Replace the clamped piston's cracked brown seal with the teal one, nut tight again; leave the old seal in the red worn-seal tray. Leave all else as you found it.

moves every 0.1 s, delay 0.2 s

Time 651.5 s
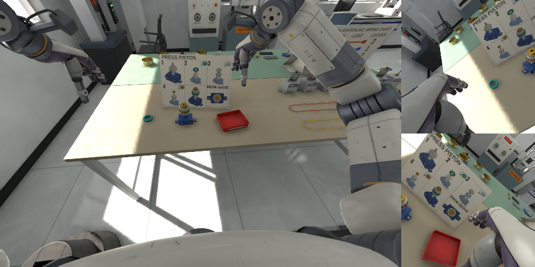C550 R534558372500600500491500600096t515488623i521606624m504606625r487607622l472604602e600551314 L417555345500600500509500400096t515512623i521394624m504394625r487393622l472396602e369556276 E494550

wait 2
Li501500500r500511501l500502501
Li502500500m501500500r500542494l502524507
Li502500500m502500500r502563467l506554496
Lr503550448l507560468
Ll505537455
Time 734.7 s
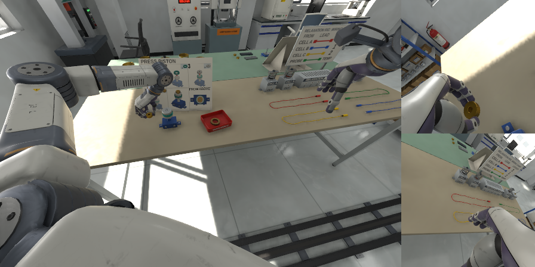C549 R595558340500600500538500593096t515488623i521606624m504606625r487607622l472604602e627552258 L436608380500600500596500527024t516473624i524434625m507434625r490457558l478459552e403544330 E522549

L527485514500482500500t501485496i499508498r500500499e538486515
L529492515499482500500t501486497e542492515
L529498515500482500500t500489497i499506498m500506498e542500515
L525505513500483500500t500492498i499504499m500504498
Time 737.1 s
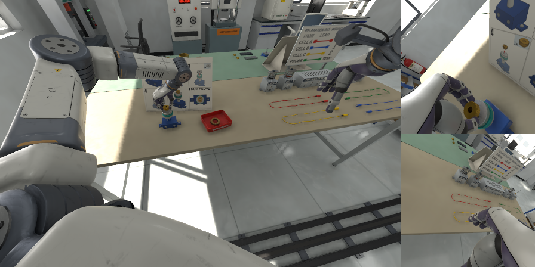C549 R595558340500600500538500593096t515488623i521606624m504606625r487607622l472604602e627552258 L455605390500600500597500475025t516474625i524434625m506434626r490458557l479459552e419533336 E522549

L500501500500559500500t500496499m501502499r500501503l500501503e448521472
L500500500500559500500t500491498i499504499m500504499r500500501l500500501
L500500500500557500500t501486497i499507499m500507498r499500499l500499499
L500500500500555500500t501483495i499509498m500509497r499500497l500499498
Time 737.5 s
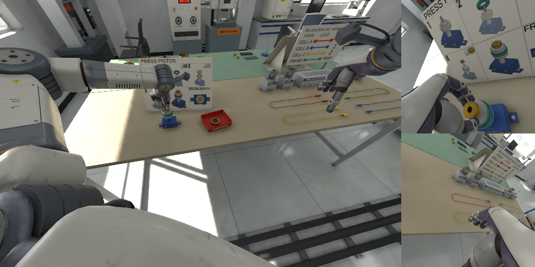C549 R595558340500600500538500593096t515488623i521606624m504606625r487607622l472604602e627552258 L455606390500600500547500412025t515474624i524434625m506434625r490459561l479460555e400536327 E522549

L500500500500550499500t501484496m500508497r500499497l500499498e475509476
L500501500500544499500t501488497i499507498m500506498l500499498
L500501500500540499500t501490498i499506499r500499498l500499498
L500500500500539500500t501492498i499504499m500504499
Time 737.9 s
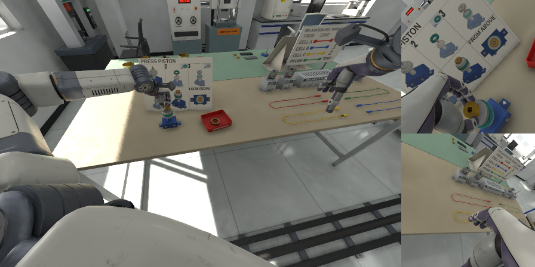C549 R595558340500600500538500593096t515488623i521606624m504606625r487607622l472604602e627552258 L455606390499600500474499403023t515473624i524435625m506434625r490458558l478459553e386542315 E522549

L500500500500539500500t501494499
L500501500500538500500t500496499i499503499m500502499
L500501500500541500500t500497499i499502499r500500501l501501501e508513511
L500500500500544500500r500501502l501501502e512518515
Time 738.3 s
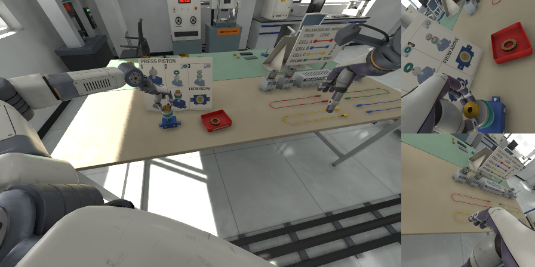C549 R595558340500600500538500593096t515488623i521606624m504606625r487607622l472604602e627552258 L455606390499600500428499430024t516474624i524434625m506434625r490458557l478458551e384544313 E522549

L500500500500547499500t500493498i499504499m500503499r500501503
L500500500500552499500t500489498i499506499m500506499r500500501
L500500499500557500500t501484496i499509498m500508498r500499499l500500499
L501501499500559500500t500484496i499510498m500509497r500499498
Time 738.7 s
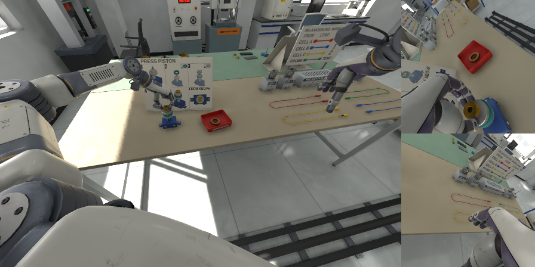C549 R595558340500600500538500593096t515488623i521606624m504606625r487607622l472604602e627552258 L455606391500600500401500485025t516473624i523434625m506434625r490459559l478459553e389550319 E522549

L501501500500560500500t500489497i499507498m500506497
L500501500500560501500t500497499i500501499m500501499r500500501l500500501
L500500499500555501500t500501500i500498500m500498500
L500500499499535501500t500503500i500496500m500496500r500501501
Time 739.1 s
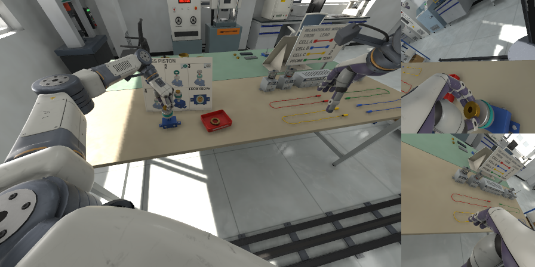C549 R595558340500600500538500593096t515488623i521606624m504606625r487607622l472604602e627552258 L455606391501600501422501562024t516473624i524434625m506435625r490458557l478459552e406552332 E522549

Lt500504500i500494500m500493500r500501501
L499500500500503502500t499504500m500494500r500502503l500500502
Lt498504500r500502503
Lt499501500r500502503l501502503
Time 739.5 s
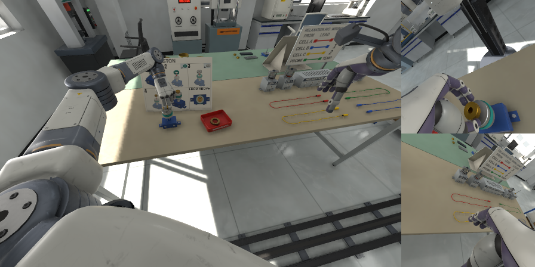C549 R595558340500600500538500593096t515488623i521606624m504606625r487607622l472604602e626552258 L455606390501600499454501589034t516478624i524429625m506429625r490459559l478459553e421553339 E522549

L500500501501485501500r500500502l501502503e485497495
L500501501501463501500r500500502l501501503
L498500500501447500500r500500502e446499476
L498499499501441499500r500500502l500500502
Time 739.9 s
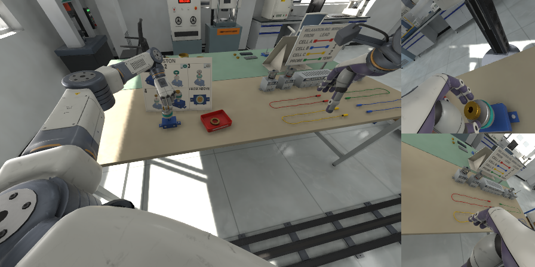C549 R595559340500600500538500593096t515488623i521606624m504606625r487607622l472604602e626552257 L455606390499600500442499582037t515480624i524428625m506427625r490461563l479461557e419553338 E522549

L499499499501440499500
L500499500501440499500r500499501e449496463
L501499500501443498500
L501498500501447498500
